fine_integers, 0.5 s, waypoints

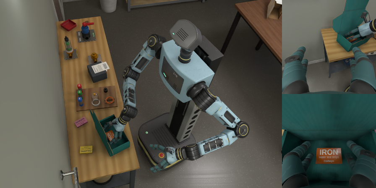R 537 20 55, 64 0 -77, 0 -100 0, 88, tips 19 -52 131, 19 52 131, -19 51 132, -19 -51 132. L 408 307 161, 77 -45 -45, -50 -87 0, 112, tips 19 66 131, 19 -66 131, -19 -66 131, -19 66 131. Base. Camera 768 670 1470, -32 -48 -82, -86 50 5
53743,1990,5522,29515,1,10696,8823,1858,-5235,13114,1857,5208,13123,-1857,5112,13194,-1857,-5087,13193,40750,30668,16145,23808,-6345,14658,11170,1855,6610,13105,1857,-6608,13105,-1857,-6602,13107,-1857,6610,13105,0,0,0

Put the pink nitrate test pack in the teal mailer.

53733,2002,9351,29530,-12,10723,8873,1858,-5260,13110,1857,5250,13117,-1857,5248,13161,-1857,-5301,13090,40729,30651,16154,23808,-6340,14656,11170,1855,6612,13103,1857,-6616,13100,-1857,-6616,13100,-1857,6616,13100,-2,5,0
